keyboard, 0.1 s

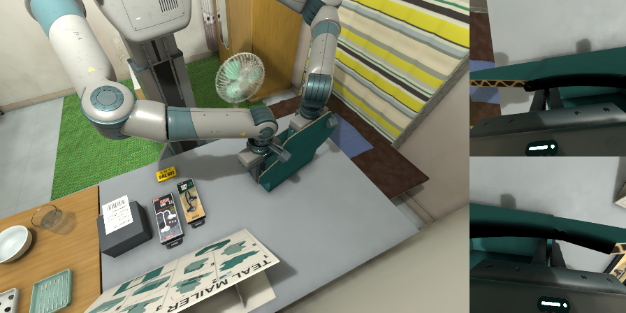R 45 638 387, -1 100 -1, -81 -1 -59, 9. L 215 628 510, 1 100 1, -80 2 -59, 9. Base. Camera 661, -5 80 60, 100 6 0

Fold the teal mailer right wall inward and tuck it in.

R> z15 L> x9
